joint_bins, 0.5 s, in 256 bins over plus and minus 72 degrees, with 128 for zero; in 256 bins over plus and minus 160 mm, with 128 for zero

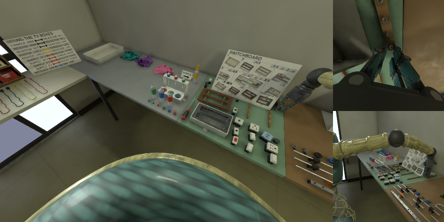R joints 113 51 43 69 -59 -75 -136, 832 -561 36, -10 8 -99, -61 -79 0, 18. Torso joints 579. Base. Camera 123 23 602, 60 20 -77, 31 -95 0

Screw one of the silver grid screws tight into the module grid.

128 128 128 128 128 128 128 0 128 128 128 128
